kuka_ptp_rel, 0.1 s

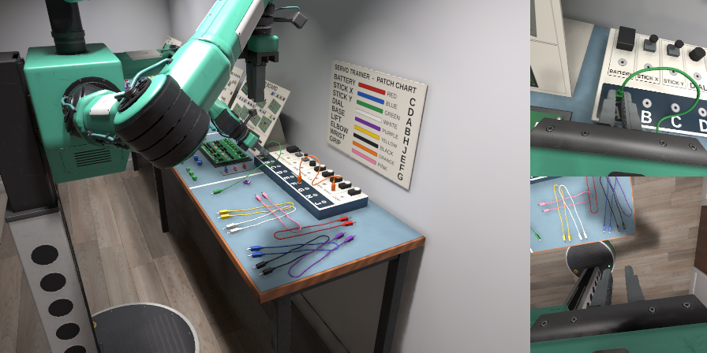R joints 154 77 -116 119 -59 115 -134, 373 -409 454, 0 0 -100, 0 -100 0, 19. L joints 88 33 -119 106 -153 61 -77, 665 143 62, 72 0 -70, 1 -100 0, 10. Torso joints 695. Base. Camera 27 -1152 669, 40 80 -44, 90 -44 0

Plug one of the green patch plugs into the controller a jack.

R: PTP_REL {A1 0.02, A2 0.04, A3 0.01, A4 0.05, A5 0.01, A6 0.01, A7 0.03}
L: PTP_REL {A1 -0.07, A2 0.09, A3 0.05, A4 0.06, A5 -0.15, A6 -0.05, A7 0.14}
L: GRIP(0.0)
